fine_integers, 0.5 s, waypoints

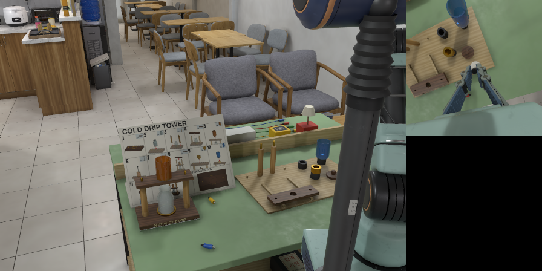R 613 -120 162, 24 7 -97, 28 -96 0, 15. Base. Camera -659 359 805, 91 6 -41, 6 -100 -2
61314,-12005,16162,-30521,-4393,-3945,1480,0,0,0

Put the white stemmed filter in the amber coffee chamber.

56340,3899,25694,-30374,-5017,-3886,741,-11,-6,0
